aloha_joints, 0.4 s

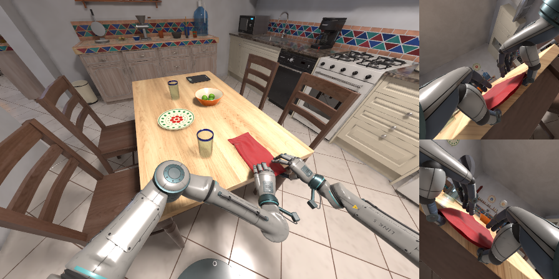R joints 113 105 41 109 26 -35 -119, 502 -328 12, 60 44 -66, 54 39 75, 50, tips 15 15 122, 21 78 123, 4 81 123, -13 79 120, -28 82 106. L joints 85 -17 64 91 -38 121 -106, 464 -250 12, 73 -12 -67, -66 10 -74, 53, tips 15 -14 122, 21 -81 123, 4 -82 123, -13 -79 120, -27 -82 106. Torso joints 655. Camera 132 -3 546, 73 -3 -69, -4 -100 0
[1.483, -0.304, 1.124, 1.581, -0.661, 2.116, -1.852, 0.57, 0.015, -0.014, 0.122, 0.021, -0.081, 0.123, 0.004, -0.082, 0.123, -0.013, -0.079, 0.120, -0.027, -0.082, 0.106, 1.978, 1.827, 0.720, 1.910, 0.449, -0.615, -2.070, 0.54, 0.015, 0.015, 0.122, 0.021, 0.078, 0.123, 0.004, 0.081, 0.123, -0.013, 0.079, 0.120, -0.028, 0.082, 0.106, 0.655]

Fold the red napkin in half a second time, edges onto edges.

[1.505, -0.274, 1.184, 1.622, -0.599, 2.097, -1.889, 0.37, 0.015, -0.023, 0.122, 0.021, -0.071, 0.123, 0.004, -0.072, 0.123, -0.013, -0.072, 0.120, -0.027, -0.076, 0.108, 1.869, 1.831, 0.881, 1.950, 0.293, -0.548, -1.915, 0.38, 0.015, 0.021, 0.122, 0.021, 0.072, 0.123, 0.004, 0.073, 0.123, -0.013, 0.071, 0.120, -0.028, 0.073, 0.107, 0.655]
